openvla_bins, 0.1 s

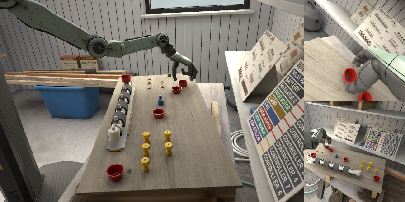R 184 -136 1359, 6 89 45, 100 -5 -3, 75, tips 20 9 149, 31 103 150, 8 103 150, -13 48 79. Base. Camera 1264, -7 -90 -44

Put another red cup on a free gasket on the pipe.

128 132 130 128 128 128 143 128 128 128 128 128 128 128 128 128 128 128 128 128 128 128
